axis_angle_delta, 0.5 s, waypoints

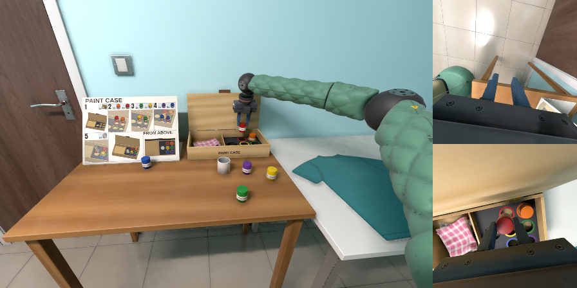R 965 -370 919, 17 -3 -99, -15 -99 0, 35. L 741 563 963, 0 1 -100, 98 -19 0, 29. Base. Camera 151 -21 1244, 86 -22 -46, -24 -97 0

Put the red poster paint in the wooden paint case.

right position: 0.2 -0.4 0.0; rotation: -0.54 -0.83 -0.13 0.2; gripper: 3.1
left position: 0.0 0.0 0.0
base: 0.0 0.0 0.0
